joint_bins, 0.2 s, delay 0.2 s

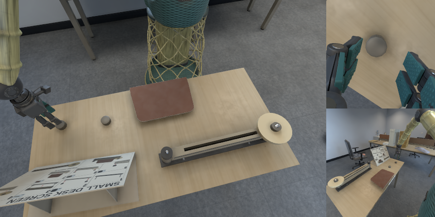R joints 132 19 -26 91 12 -39 15, 712 -615 854, 0 1 -100, 82 57 1, 60. Torso joints 585. Base. Camera 1043 -154 1507, -46 2 -89, 7 100 -1

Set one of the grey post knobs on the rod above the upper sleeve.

128 129 128 127 128 128 128 138 128 128 128 128
